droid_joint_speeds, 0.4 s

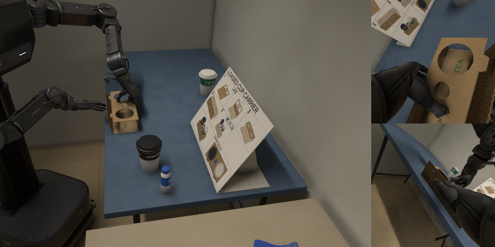R joints 32 18 -86 114 5 -56 38, 309 133 785, 11 17 -98, 51 83 21, 25, tips 47 87 63, 23 120 81, 4 129 85, -14 119 85, -33 102 74. L joints 70 62 -98 115 50 -62 68, 446 245 816, -28 -1 -96, -96 -4 28, 57, tips 13 7 103, 13 -90 103, 6 -37 62, -8 -34 56, -18 -33 49. Torso joints 720. Base. Camera 1059 -786 1550, -26 78 -57, 94 34 4

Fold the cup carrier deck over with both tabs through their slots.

[0.02, -0.03, 0.01, -0.04, 0.03, 0.01, -0.01, 0.69, 0.000, 0.000, 0.000, 0.000, 0.000, 0.000, 0.001, -0.001, 0.003, 0.000, 0.000, 0.000, 0.000, -0.003, 0.002, 0.00, 0.00, 0.00, 0.00, 0.00, 0.00, 0.00, 0.29, 0.000, 0.000, 0.000, -0.001, 0.002, 0.002, 0.000, 0.000, 0.000, 0.000, 0.000, 0.000, 0.000, 0.000, 0.000, 0.000, 0.000, 0.000, 0.000]
